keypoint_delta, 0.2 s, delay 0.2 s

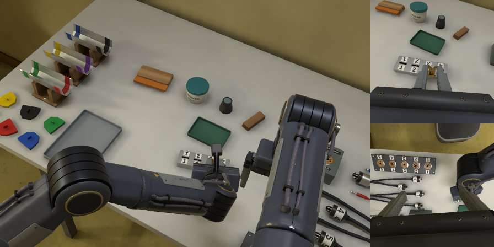R 218 718 401, 0 100 0, -94 0 35, 110. L 133 921 589, 9 60 79, 99 -1 -10, 18. Camera 989, 5 79 61, 100 -6 0

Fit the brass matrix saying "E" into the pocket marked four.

R500500500500500500500500500 L510546494519421532529421537
